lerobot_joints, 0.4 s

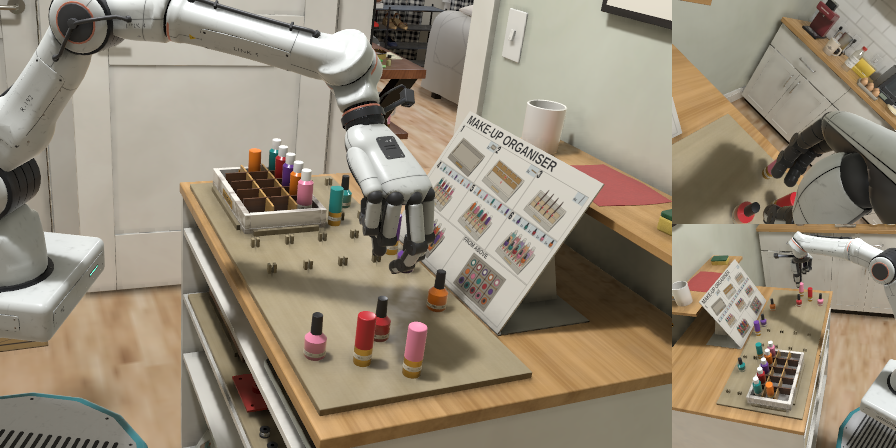R joints 7 26 72 -49 69 37, 755 -161 166, -2 0 -100, 62 -79 -1, 34, tips 21 39 177, 34 94 178, 9 94 178, -14 57 94, -30 56 84. Torso joints 361. Camera 702 -1221 668, -3 92 -40, 99 7 8
{"j1.pos": 6.7, "j2.pos": 26.3, "j3.pos": 72.2, "j4.pos": -48.9, "j5.pos": 68.6, "j6.pos": 37.0, "grip.pos": 25, "thumb_x.pos": 21.2, "thumb_y.pos": 38.9, "thumb_z.pos": 176.7, "index_x.pos": 33.9, "index_y.pos": 93.7, "index_z.pos": 178.2, "middle_x.pos": 9.2, "middle_y.pos": 94.2, "middle_z.pos": 177.8, "ring_x.pos": -13.9, "ring_y.pos": 57.3, "ring_z.pos": 94.2, "little_x.pos": -30.1, "little_y.pos": 55.6, "little_z.pos": 84.3, "t1.pos": 360.9}

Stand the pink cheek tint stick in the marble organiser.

{"j1.pos": 13.6, "j2.pos": 36.6, "j3.pos": 60.1, "j4.pos": -43.6, "j5.pos": 65.0, "j6.pos": 29.0, "grip.pos": 25, "thumb_x.pos": 21.1, "thumb_y.pos": 38.8, "thumb_z.pos": 176.7, "index_x.pos": 33.9, "index_y.pos": 93.7, "index_z.pos": 178.2, "middle_x.pos": 9.1, "middle_y.pos": 94.2, "middle_z.pos": 177.7, "ring_x.pos": -13.9, "ring_y.pos": 57.4, "ring_z.pos": 94.2, "little_x.pos": -30.5, "little_y.pos": 55.5, "little_z.pos": 84.7, "t1.pos": 360.8}
